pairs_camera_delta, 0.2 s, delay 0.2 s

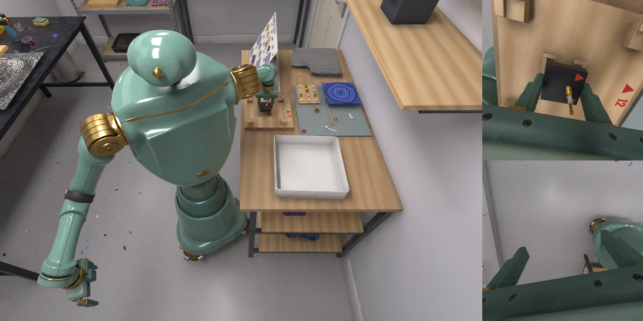R -509 430 876, 1 58 81, -34 -76 55, 110. L 128 -291 1344, 1 57 82, 100 1 -2, 55. Base. Camera 1797, -2 -58 -82

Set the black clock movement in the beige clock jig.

R: position x=+0 y=+0 z=+0 | L: position x=-1 y=+8 z=+7 rotation rx=+0.0 ry=+0.1 rz=-0.1 grip=-11
